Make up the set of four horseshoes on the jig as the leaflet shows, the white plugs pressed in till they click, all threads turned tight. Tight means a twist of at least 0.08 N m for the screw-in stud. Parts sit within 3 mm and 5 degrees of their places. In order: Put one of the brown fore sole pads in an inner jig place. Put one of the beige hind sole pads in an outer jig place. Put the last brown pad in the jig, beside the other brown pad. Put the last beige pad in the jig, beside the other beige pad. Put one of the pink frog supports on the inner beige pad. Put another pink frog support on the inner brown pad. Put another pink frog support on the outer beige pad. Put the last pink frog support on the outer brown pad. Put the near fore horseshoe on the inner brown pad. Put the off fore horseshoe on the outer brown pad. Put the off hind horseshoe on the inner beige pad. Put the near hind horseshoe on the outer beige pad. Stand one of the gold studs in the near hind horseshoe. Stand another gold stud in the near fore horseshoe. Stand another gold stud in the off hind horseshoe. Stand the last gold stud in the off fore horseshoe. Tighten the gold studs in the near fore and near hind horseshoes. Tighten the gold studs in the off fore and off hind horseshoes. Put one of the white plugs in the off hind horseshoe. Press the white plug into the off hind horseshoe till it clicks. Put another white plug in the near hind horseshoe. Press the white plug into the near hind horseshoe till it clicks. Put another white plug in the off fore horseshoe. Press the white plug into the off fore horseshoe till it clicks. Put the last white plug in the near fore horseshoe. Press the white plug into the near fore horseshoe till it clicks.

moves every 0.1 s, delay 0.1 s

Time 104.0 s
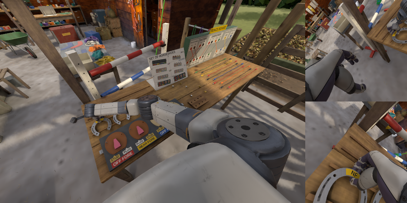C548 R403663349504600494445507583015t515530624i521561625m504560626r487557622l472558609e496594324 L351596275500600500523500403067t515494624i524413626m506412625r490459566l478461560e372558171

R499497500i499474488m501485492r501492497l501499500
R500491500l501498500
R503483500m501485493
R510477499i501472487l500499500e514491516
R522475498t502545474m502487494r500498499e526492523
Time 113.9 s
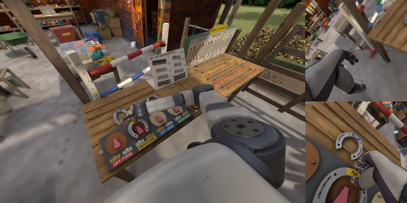C548 R469656342504600491441510580014t515531624i520561625m504560625r487555621l473556609e564591340 L351596275500600500523500403067t515494624i524413626m506412625r490459566l478461560e372558171

R500505500
R500505500
R500505500
R500504499
hold
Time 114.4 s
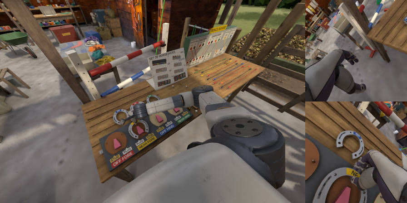C548 R469659342504600491441509580014t514531624i520561625m504560625r487555621l473556609e563592340 L351596275500600500523500403067t515494624i524413626m506412625r490459566l478461560e372558171

R500499500
hold
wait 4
R500500500t502530488i500484494m500491496r501496499
Rt500505499i500497500m500498500r500499500
Rt500498500i500502500m500502500r500502500l500502500
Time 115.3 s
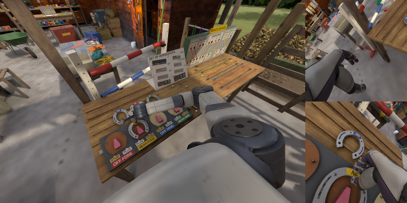C548 R469659342504600491441510580014t515531624i521561625m503560625r487556621l473556609e563592340 L351596275500600500523500403067t515494624i524413626m506412625r490459566l478461560e372558171

R500500499t500497500i499504500m501504500r500504500l500504500
Rt500493499i499508499m500508499r500511500l498511500
Rt500490499i500511499m500511499r500511500l500512500
Rt500493500i501506500m500507500r500511500l500510500
Rt500498500l501508500
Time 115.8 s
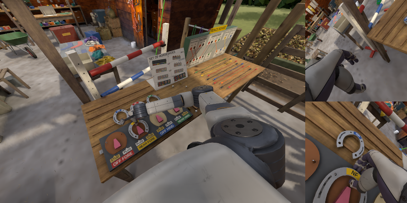C548 R469659342504599491441510580033t515522624i520571625m504570625r487567621l472567609e563592340 L351596275500600500523500403067t515494624i524413626m506412625r490459566l478461560e372558171

R500497500t500502500
R500489501t500502500i500499500
R495482505t500499501i500501500m500502500r500502500l500503500
R483481514501500500500t500499501r500502500
R468486525501501500500
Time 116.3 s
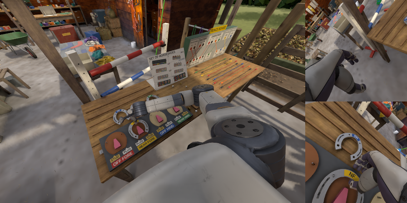C548 R468654343504599491441510580035t515521624i521572625m504572625r487572622l472574609e563591340 L351596275500600500523500403067t515494624i524413626m506412625r490459566l478461560e372558171

R454492535501501500500i500501500
R447497540501502500500e449498506
R445501542502502500500e444497503
R449504540e446496500
R458507533502501500500e452500496
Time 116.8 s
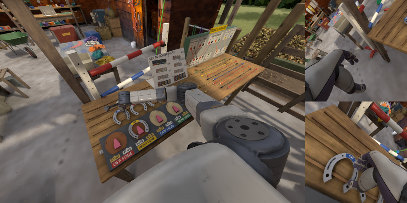C548 R445652360504600492443509582037t515521625i521573625m504573625r487573622l472575609e543590343 L351596275500600500523500403067t515494624i524413626m506412625r490459566l478461560e372558171

R468509525502501500500
R480511515
R490510508
hold
R499502501
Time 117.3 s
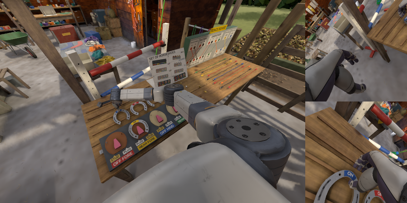C548 R434656370505600494444508582037t515521625i521573625m504573625r487573622l472575609e527590341 L351596275500600500523500403067t515494624i524413626m506412625r490459566l478461560e372558171

hold
hold
R500505501500501500500
R500509501
R500513501
R500514500
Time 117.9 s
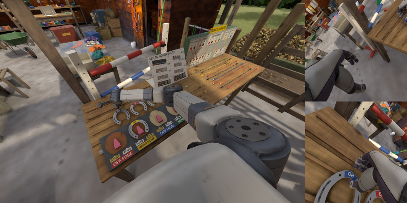C548 R433658370504600494445507583037t515521625i521573625m504573625r487573622l472575609e526591340 L351596275500600500523500403067t515494624i524413626m506412625r490459566l478461560e372558171

R500513500
R500510500
hold
hold
hold
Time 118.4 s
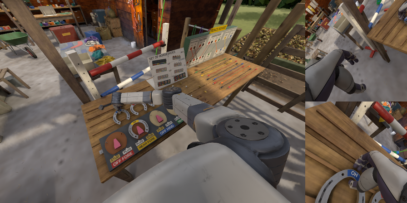C548 R433663370504600494445507583037t515521625i521573625m504573625r487573622l472575609e525594339 L351596275500600500523500403067t515494624i524413626m506412625r490459566l478461560e372558171

Rt500506500i500495500m500495500r500495500l500495500
hold
Rt500506500i500495500m500495500r500495500l500495500
Rt500501500i500495500m500495500r500495500l500495500
Ri500495500m500495500r500495500l500495500
Ri500495500m500495500r500495500l500495500
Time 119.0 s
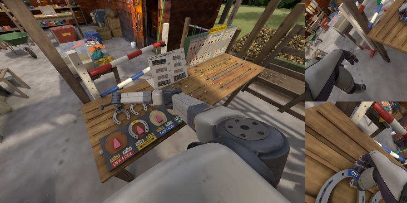C548 R433663370504600494445507583026t515525625i521566625m504566626r487566622l472568609e525594339 L351596275500600500523500403067t515494624i524413626m506412625r490459566l478461560e372558172

Ri500495500m500494500r500495500l501494500
Ri500495500m500495500r500495500l501494500
Ri500495500m500494500r500495500l500494500
Ri500499500m500494500r500495500l500495500
Rm500494500r500495500l500495500
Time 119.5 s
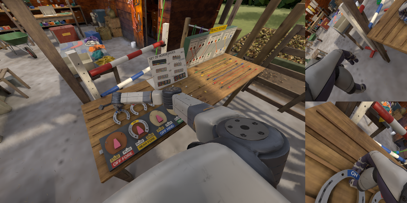C548 R433663370504600494445507583019t515524625i521560626m504558626r487558622l472560609e525594339 L351596275500600500523500403067t515494624i524413626m506412625r490459566l478461560e372558171

Rt501512498i500495499m500498499r500494500l500495500
R500497500t501513497i500494498
R500491500t501514497i500493498m500497498r500496500l500497500
R504483500t501513497i499493498m500495498
R511477499t501514497i499492498
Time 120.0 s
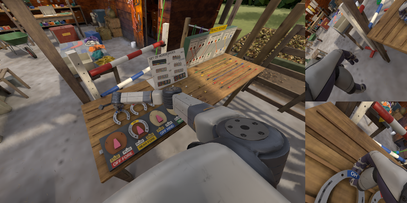C548 R433661370504600494445507583016t515527625i521559626m504557626r487551622l472553609e526593339 L351596275500600500523500403067t515494624i524413626m506412625r490459566l478461560e372558171

R524476499t501515496i499491497e529488511
R539477498t500517496i500489497m501494498l500499500e542488512
R552484497t500509497m501497499l501500500e553489510
R558488496t501507498i500496499m500497499
R550493497t499497502i500499501m500499501
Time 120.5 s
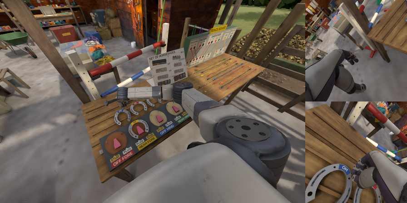C548 R449651369504600495445507583000t516541622i521551624m504551624r487551622l473553609e547588344 L351596275500600500523500403067t515494624i524413626m506412625r490459566l478461560e372558171

R528497498t499497503
R508500499500500500500t500499502i500499501l499500500
Rt500503501
Rt500505500
Rt500505499i500497499
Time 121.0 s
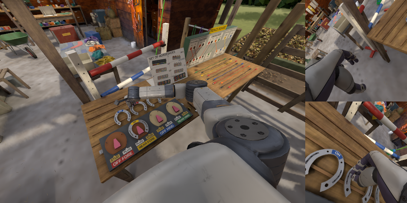C548 R460650368504600495445507583000t515539624i521551626m504551625r487551622l472553609e554587344 L351596275500600500524500403067t515494624i524413626m506412625r490459566l478461560e373558171

Rt503522490i499487494m500494497
Rt503525488i498485494r500501500l500501500
Rt502511494i499497497m500503499r500508501l499507501
Rt501488500i500515501m500514501r500515501l500514501
Rt501476502i502521500m499518501r500517500l500518500
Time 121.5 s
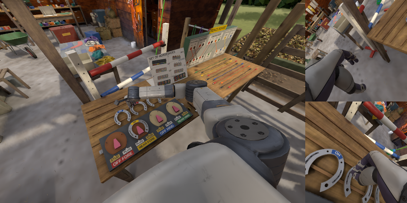C548 R459650368504600495445507583000t513545622i520552626m504550624r487552622l472554610e554587344 L351596275500600500523500403067t515494624i524413626m506412625r490459566l478461560e372558171

Rt500476503m500516501r501512499l501512499
Rt500484501m500512500r500510499l501508499
Rt500494500i500504500l501505499
Rr500504500
hold
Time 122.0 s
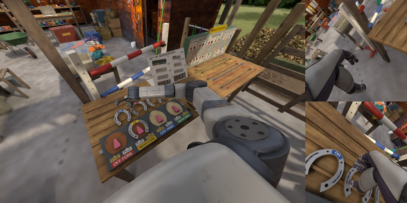C548 R459650368504600495445507583036t515521624i522573626m504572625r487572622l473573609e554587344 L351596275500600500523500403067t515494624i524413626m506412625r490459566l478461560e372558171

Rl500501500
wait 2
R502496507
R504493517
R508495532
R510502542
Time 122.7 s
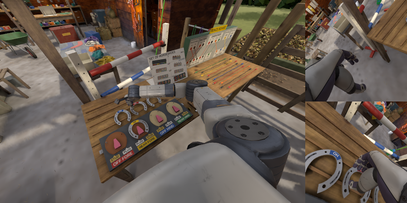C548 R460649371504600495445507583037t515520624i522573626m504573625r488573622l473575609e554586344 L351596275500600500523500403067t515494624i524413626m506412625r490459566l478461560e372558171

R511511544
R509518537
R505520523
R503517511
R500509502
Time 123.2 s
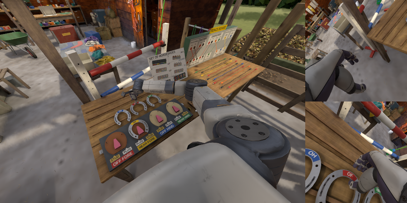C548 R464654389504600494445507583037t515520624i522573626m504573625r488574622l473575609e553586344 L351596275500600500523500403067t515494624i524413626m506412625r490459566l478461560e372558171

hold
R500500500
hold
hold
R500504500
R500509500499500500500
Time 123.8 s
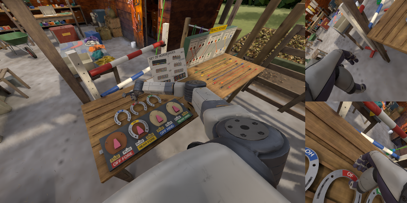C548 R465656389504600495445507583037t515520624i522573626m504573625r488574622l473575609e553587344 L351596275500600500523500403067t515494624i524413626m506412625r490459566l478461560e372558171

R500514500
R500515501
R500513501
R500509500
hold
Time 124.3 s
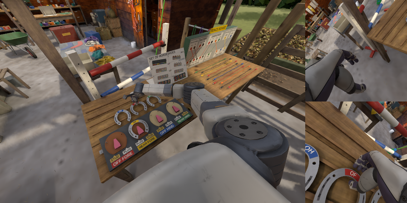C548 R465662390504600494445508583037t515520624i522573626m504573625r488574622l473575609e551590343 L351596275500600500523500403067t515494624i524413626m506412625r490459566l478461560e372558171

hold
R500500500
Rt500505500i499493499m500495500r500495500l500495500
hold
Rr500495500l500495500
Rt500504500i500495500m500495500r500495500l500495500
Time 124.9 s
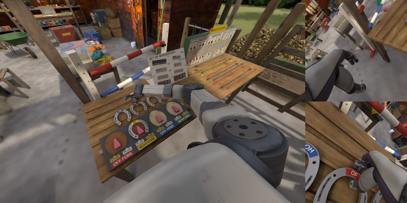C548 R465663389504600494445507583030t515524624i521568625m504569625r488570622l473572609e551590343 L351596275500600500523500403067t515494624i524413626m506412625r490459566l478461560e372558171

Rm500495500r500495500l500495500
Rt500503500i500496500m500495500r500495500l500495500
Rt500504500i500495500m500495500r500495500l500495500
Rt500504500m500495500r500495500l500495500
Rt500499500i500501500m500495500r500495500l500495500
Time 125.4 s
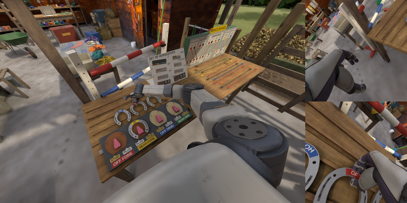C548 R465663389504600494445507583019t515528624i521562626m504562625r488562622l472564609e551590343 L351596275500600500523500403067t515494624i524413626m506412625r490459566l478461560e372558171

Ri500501500m500498500r500495500l500495500
Rt502519495i500489497m501496498r500496500l500496500
Rt504536486i499480493m501491496
Rt504536485i499480492m501491495r500498500
Rt504535484i499480492m500489495r501494498l500498500
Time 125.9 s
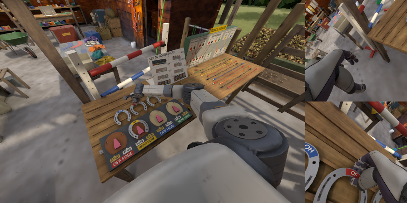C548 R465663390504600494445507583015t515530624i521561626m504560625r487557622l472558609e551590343 L351596275500600500523500403067t515494624i524413626m506412625r490459566l478461560e372558171

R500497500t504535484i499479491r501493497e501495502
R500491500
R498484497t503535484
R496478492t504540480i498476490m501488495
R492477481t504544476i499474488m501488494
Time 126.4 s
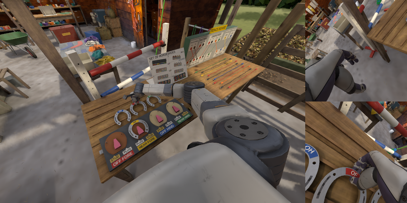C548 R465660389504600494445507583014t516530624i521561625m503559625r488555621l472556609e552588343 L351596275500600500523500403067t515494624i524413626m506412625r490459566l478461560e372558171

R487478468t504547473i496473487m501487494
R481480456i493476488
R479484450i497474487
R478488447i497473487e488503500
R478492447e484505499
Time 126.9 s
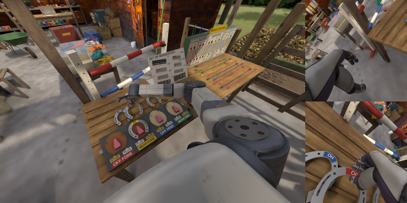C548 R458651373503600494445507583013t516531624i522560626m502558625r488554621l472556609e552588344 L351596275500600500523500403067t515494624i524413626m506412625r490459566l478461560e372558171

R478494447e480507498
R478496446e477509496
R478498446e474511494
R478499447e472512493
R479501447e470513491
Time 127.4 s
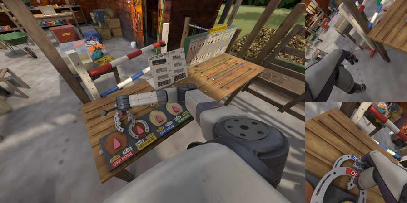C548 R447649348503600494445507583013t517531624i522561626m502558625r488554621l472556609e542592342 L351596275500600500523500403067t515494624i524413626m506412625r490459566l478461560e372558171

R479501450e469512490
R481502455t503546474i497472486e471511489
R485504463e476510489
R490505472e483508491
R493505483
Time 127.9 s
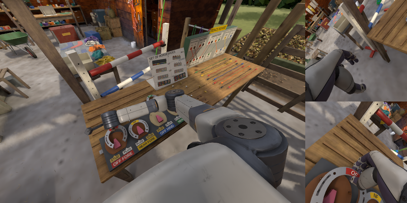C548 R438650324504600494445507583013t516531624i522560626m502558625r488554621l472556609e527598336 L351596275500600500523500403067t515494624i524413626m506412625r490459566l478461560e372558171

R497504492
R499502497
hold
hold
R500499500
R500499500499499500500
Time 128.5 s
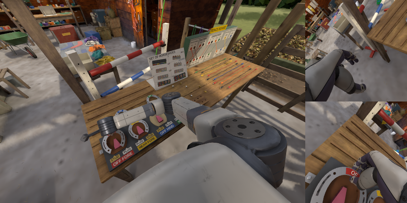C548 R436652320504600494445507583013t516531624i522560626m502558625r488554621l472556609e526599335 L351596275500600500523500403067t515494624i524413626m506412625r490459566l478461560e372558171

R500500500498498500500
R500501500496497501500
R500503500495495501500
R500503500494494501500
R500502500495495501500
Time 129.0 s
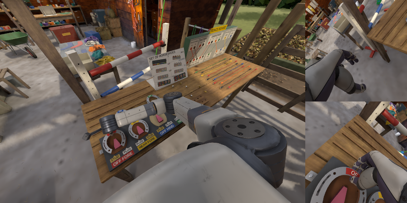C548 R436653320503599490440510580013t516531624i522560626m502558625r488554621l472556609e528599336 L351596275500600500523500403067t515494624i524413626m506412625r490459566l478461560e372558171

R500501500496497501500
Rt502546474i497471486m503487494r500497499
R500499500499499500500
hold
hold
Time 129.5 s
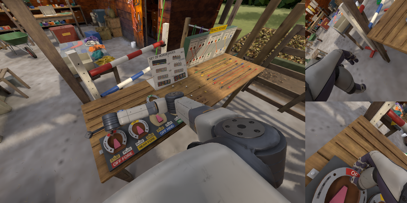C548 R436654320502599486437513576014t515531624i522560625m505559625r487555622l472556609e530599336 L351596275500600500523500403067t515494624i524413626m506412625r490459566l478461560e372558171

R500498500500502499500m500487494r501494498
R499498500501504498500
R499499500502504498500
R499499500502503498500
hold
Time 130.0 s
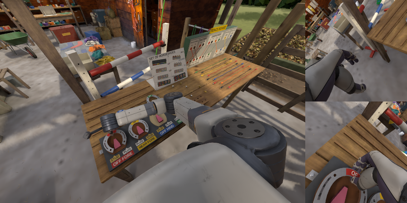C548 R436654320504599488440512579014t514531624i522560626m504560625r487556622l472556609e528600336 L351596275500600500523500403067t515494624i524413626m506412625r490459566l478461560e372558171

R500498500500501499500
hold
R500499499
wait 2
Rt505546474r501493497
R500499499500501500500
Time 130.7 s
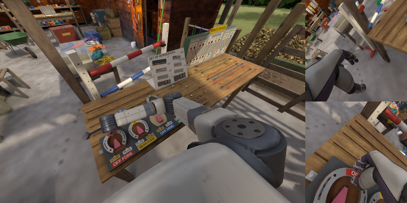C548 R436654320504599488441512580014t514531624i522560626m504560625r487556622l472556609e527600335 L351596275500600500523500403067t515494624i524413626m506412625r490459566l478461560e372558171

R500499499500502499500
R500501499500502499500
R500503499
R500505500
R500506500
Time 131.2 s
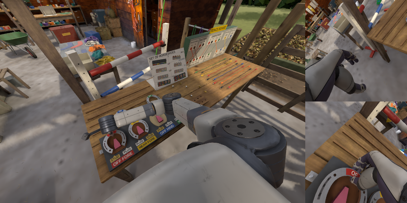C548 R436655320505599489443512581014t514531624i522560626m504559625r487555622l472556609e526601335 L351596275500600500523500403067t515494624i524413626m506412625r490459566l478461560e372558171

R501506500
R501506500
R501505500
R500505500
R500504499
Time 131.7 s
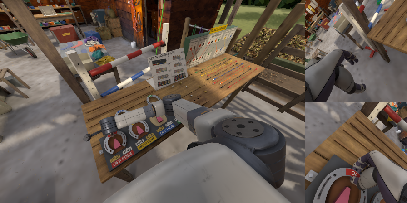C548 R436658320505599489443512581014t514531624i522560626m504559625r487555622l472556609e527602334 L351596275500600500523500403067t515494624i524413626m506412625r490459566l478461560e372558171

R500504499
R500499500
hold
hold
R500499500
